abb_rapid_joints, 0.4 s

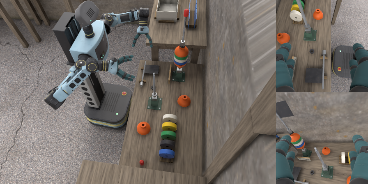R joints 84 106 -38 141 -80 50 -48, 411 -248 1156, 88 35 -33, 28 -93 -22, 112, tips 19 -66 131, 19 66 131, -19 66 131, -19 -66 131. L joints 55 50 -29 125 -77 89 -105, 385 98 992, 8 -67 -74, -99 -13 1, 112, tips 19 66 131, 19 -66 131, -19 -66 131, -19 66 131. Torso joints 563. Base. Camera 724 -1006 2125, -20 52 -83, 97 25 -8
T_ROB_R: MoveAbsJ [83.7,105.5,-38.2,140.9,-80.3,50.3,-47.8], vmax, fine, tool0;
T_ROB_R: g_MoveTo 111.7;
T_ROB_R: Set_thumb [18.6,-65.9,131.2];
T_ROB_R: Set_index [18.6,65.7,131.2];
T_ROB_R: Set_middle [-18.6,65.7,131.2];
T_ROB_R: Set_ring [-18.6,-65.7,131.2];
T_ROB_L: MoveAbsJ [55.3,50.4,-28.8,125.3,-76.8,88.7,-104.7], vmax, fine, tool0;
T_ROB_L: g_MoveTo 111.7;
T_ROB_L: Set_thumb [18.6,66.1,131.0];
T_ROB_L: Set_index [18.6,-66.1,131.0];
T_ROB_L: Set_middle [-18.6,-66.1,131.0];
T_ROB_L: Set_ring [-18.6,66.2,131.0];
Set_torso [562.8];
Set_base [0.0,0.0,0.0];

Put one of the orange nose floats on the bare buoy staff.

T_ROB_R: MoveAbsJ [83.7,105.4,-38.1,140.9,-80.4,50.4,-47.7], vmax, fine, tool0;
T_ROB_L: MoveAbsJ [55.3,50.4,-28.8,125.3,-76.7,88.7,-104.8], vmax, fine, tool0;
Set_base [44.3,-85.3,2.4];
